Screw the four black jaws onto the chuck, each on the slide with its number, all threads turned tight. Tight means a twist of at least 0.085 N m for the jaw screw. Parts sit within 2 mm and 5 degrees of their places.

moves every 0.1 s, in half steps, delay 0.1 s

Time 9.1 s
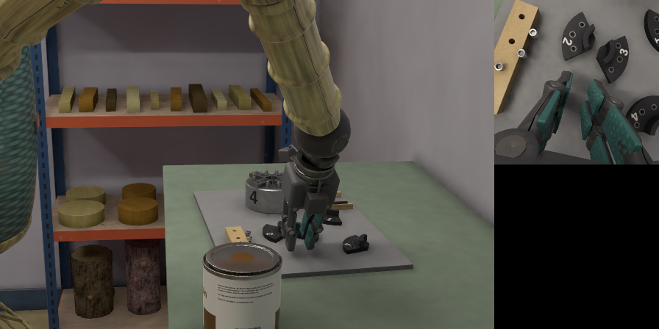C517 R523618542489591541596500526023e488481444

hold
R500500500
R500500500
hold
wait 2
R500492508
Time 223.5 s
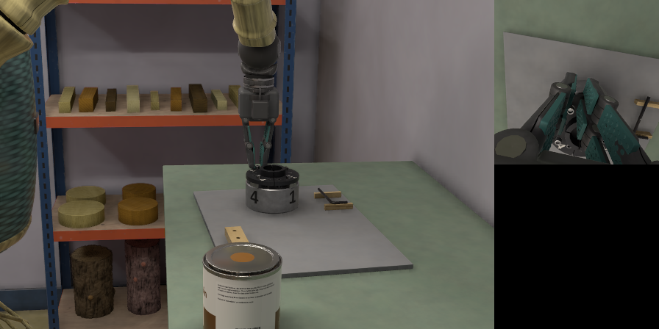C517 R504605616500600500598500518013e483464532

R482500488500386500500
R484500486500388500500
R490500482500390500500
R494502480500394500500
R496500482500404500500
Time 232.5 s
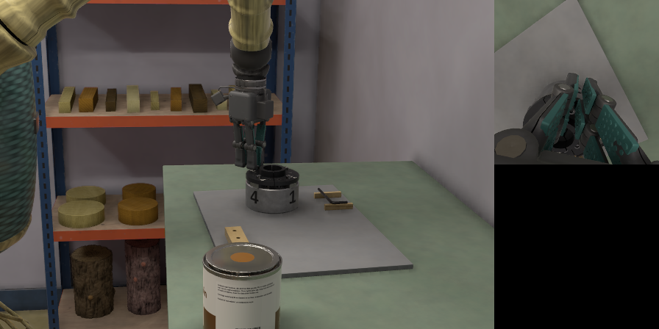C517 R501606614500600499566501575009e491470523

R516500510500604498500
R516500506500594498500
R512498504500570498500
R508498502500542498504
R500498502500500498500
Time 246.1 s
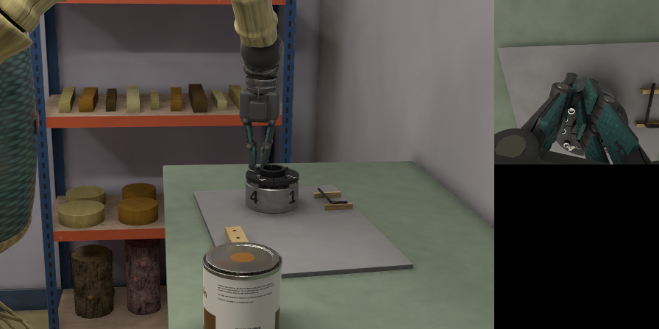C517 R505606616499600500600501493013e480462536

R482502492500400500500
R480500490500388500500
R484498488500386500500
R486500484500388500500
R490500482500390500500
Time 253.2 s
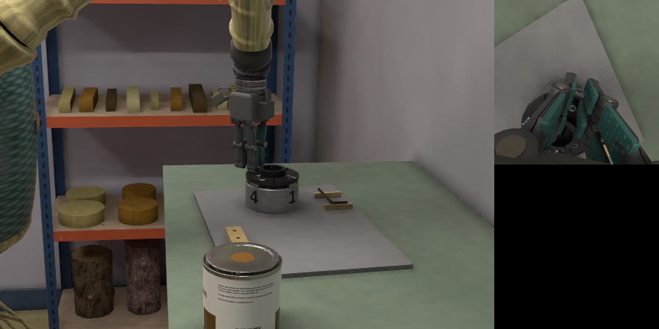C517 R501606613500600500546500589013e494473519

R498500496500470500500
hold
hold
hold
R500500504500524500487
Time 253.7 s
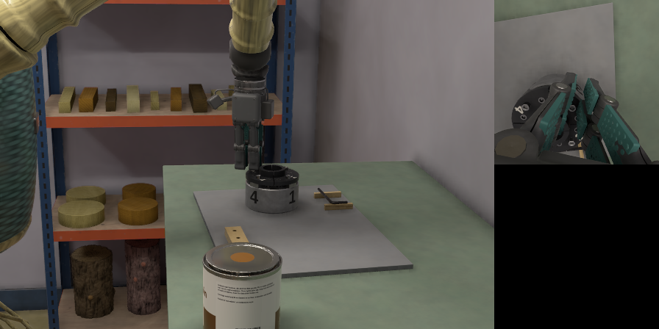C517 R500606611500600500521500598013e497476515

R502500508500548500500
R502498510500556500500
R504500510500556500500
R504498508500556500500
R506498508500556500500
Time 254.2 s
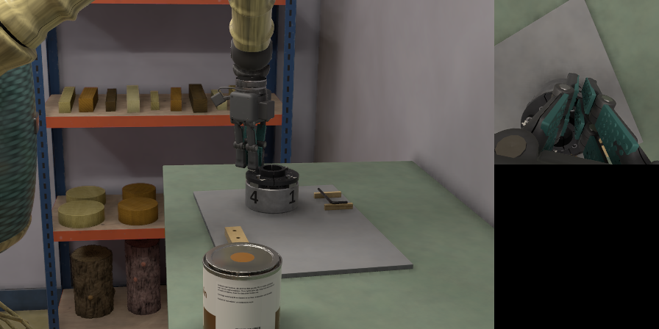C517 R501606613500600500556500583008e493472520

R506498506500552500500
R506498506500548500500
R506498504500542500500
R504498504500534500500
R504498502500526500500
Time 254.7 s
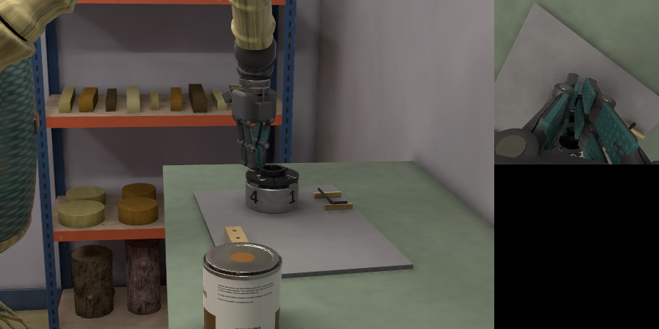C517 R503606614499600500587500548008e488467526

R502498502500520500500
R502498502500512500500
hold
hold
R500498502500502498510
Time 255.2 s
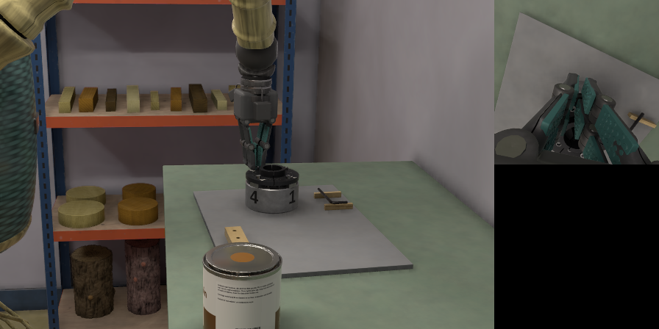C517 R503606615499600500594501535008e487466528

R500498502500500498505
R498500500500500500500
hold
R500498498
R500492500
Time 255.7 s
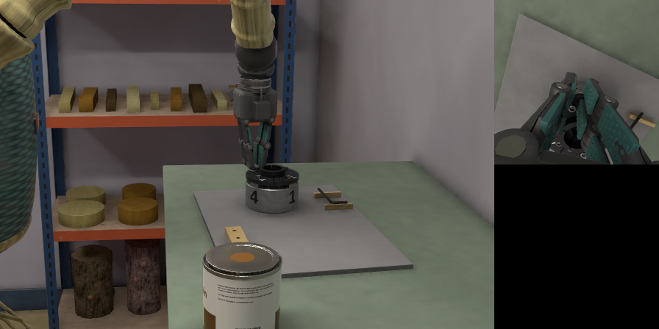C517 R503606615500600500594500534013e486465528

R498478502
R498458500
R498440500
R500428500
R500424500498500500506
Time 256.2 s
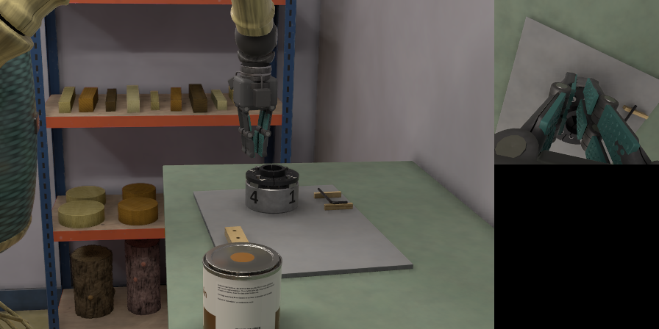C517 R503597615500600500594500534013e484462525

R500426500
R500438500500500500528
R500454500
R500472500500500500540
R500488502500500500534
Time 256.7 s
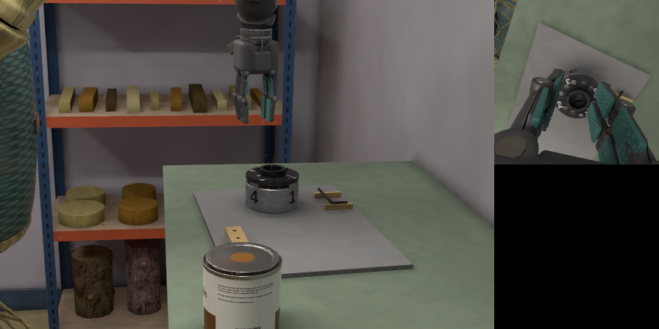C517 R503580615500600500594500534046e479455517

hold
hold
R500500500500500500527
hold
hold
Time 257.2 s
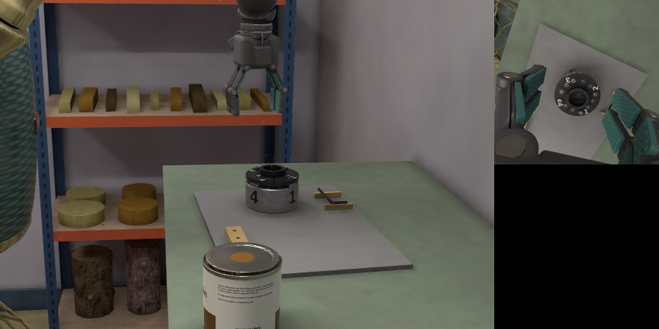C517 R503578615500600500594500534091e479454517

hold
R500502500500500500505
hold
hold
hold
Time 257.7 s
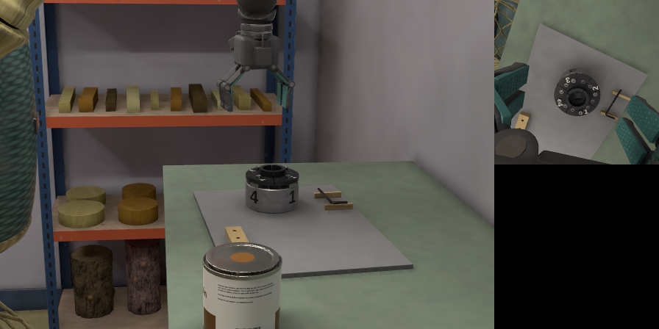C517 R504578615500600500594500534112e479454517

hold
hold
hold
hold
hold
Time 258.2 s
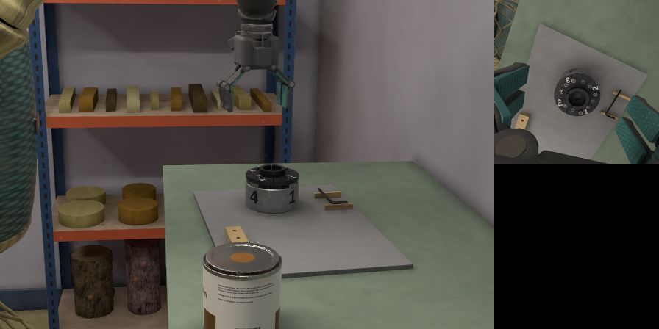C517 R504578615500600500594500534112e479454517

hold
hold
hold
hold
hold
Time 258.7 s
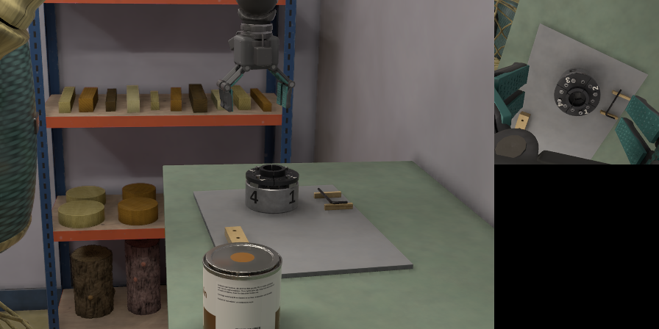C517 R504578615500600500594500534112e479454517

done
